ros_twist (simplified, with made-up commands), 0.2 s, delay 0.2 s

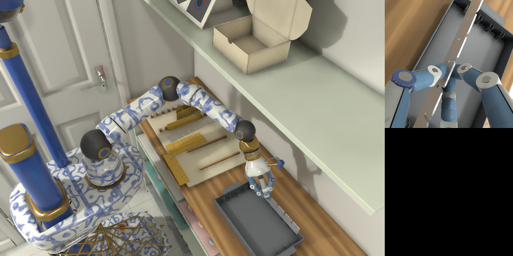R 472 -465 114, -4 -61 -79, -100 6 1, 0, tips 0 -9 146, 5 4 147, -6 3 146. Base. Camera -113 -831 1126, 41 56 -72, 80 -60 -1

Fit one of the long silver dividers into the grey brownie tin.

twist: {linear: {x: -0.001, y: 0.001, z: -0.008}, angular: {x: 0.00, y: 0.00, z: 0.00}}
gripper: {position: 0.009}
thumb: {thumb_x: 0.000, thumb_y: 0.000, thumb_z: 0.000}
index: {index_x: 0.000, index_y: 0.000, index_z: 0.000}
middle: {middle_x: 0.000, middle_y: 0.000, middle_z: 0.000}
cmd_vel: {linear: {x: 0.000, y: 0.000}, angular: {z: 0.00}}
